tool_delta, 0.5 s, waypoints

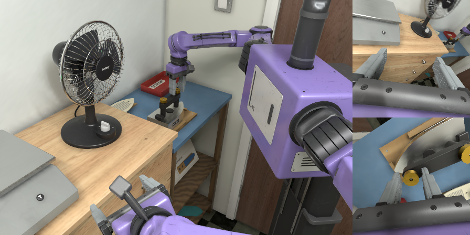R 38 638 1268, 0 100 0, -73 0 -68, 42. L -77 455 450, -46 36 81, 80 -22 56, 94. Base. Camera 775, 3 52 85, 100 -5 0

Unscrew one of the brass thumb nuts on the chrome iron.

R500500500500500564500 L500500500 B500500500
